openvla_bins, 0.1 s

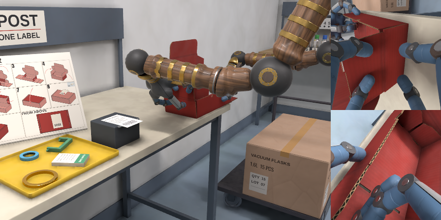R 218 -64 1496, -53 68 -51, -80 -20 57, 151, tips 0 -55 179, -25 0 112, 0 116 174, 17 0 147. L 52 -55 1272, 50 35 79, 32 78 -54, 64, tips 0 42 179, 41 0 179, 0 -42 179, -42 0 179. Base. Camera 1264, 0 -96 -29

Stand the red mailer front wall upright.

130 129 127 129 128 129 178 128 128 128 128 128 128 128 128 128 128 128 128 127 127 129 127 128 129 84 128 128 128 128 128 128 128 128 128 128 128 128 128 128 128
